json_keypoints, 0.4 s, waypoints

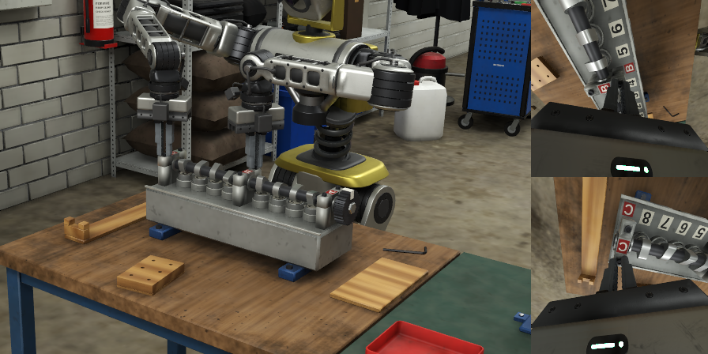R 445 -84 181, 0 0 -100, -56 83 0, 9. L 364 112 182, 0 0 -100, -92 38 0, 8. Base. Camera 1695 1294 738, -72 -62 -31, -66 75 4
{"right": {"points": [445.4, -83.9, 301.4, 453.2, -95.5, 181.3, 437.2, -71.8, 181.4]}, "left": {"points": [364.8, 112.3, 302.3, 351.5, 117.2, 182.3, 377.0, 106.7, 182.2]}, "base": [0.0, 0.0, 0.000]}

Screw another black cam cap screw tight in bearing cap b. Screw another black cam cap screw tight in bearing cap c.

{"right": {"points": [445.6, -83.8, 301.5, 442.3, -93.4, 181.5, 448.3, -74.3, 181.5]}, "left": {"points": [364.4, 112.4, 302.3, 361.5, 121.9, 182.3, 367.1, 102.4, 182.3]}, "base": [-0.2, 0.0, 0.000]}
